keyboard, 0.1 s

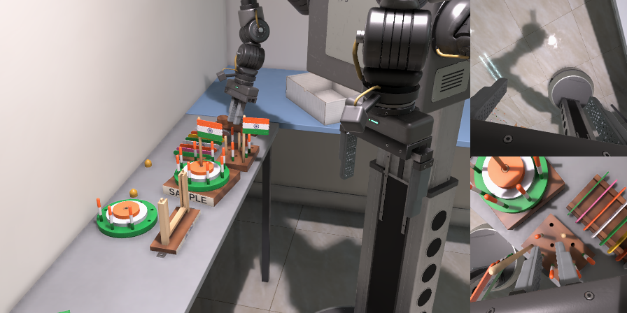R -17 749 1648, -27 94 -20, -62 -1 79, 20. L 189 403 653, 0 100 0, -56 0 83, 110. Base. Camera 908, -1 47 88, 100 2 0

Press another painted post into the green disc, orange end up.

R> d13 f8 w7 k1 e1 j1
